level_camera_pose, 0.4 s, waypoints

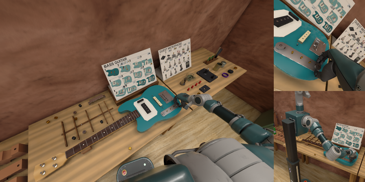R 317 697 399, 1 100 0, -48 0 88, 26, tips 15 26 124, 24 68 125, 6 67 125, -10 40 65, -21 39 59. Base. Head -17 53. Camera 770, 0 80 60, 100 0 0
R579674350501600500452500588026t500500500i500500500m500500500r500500500l500500500 B500500500 E500500

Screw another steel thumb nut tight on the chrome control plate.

R580674350500600500410500544027t500499500r500500501l500500501 E499500
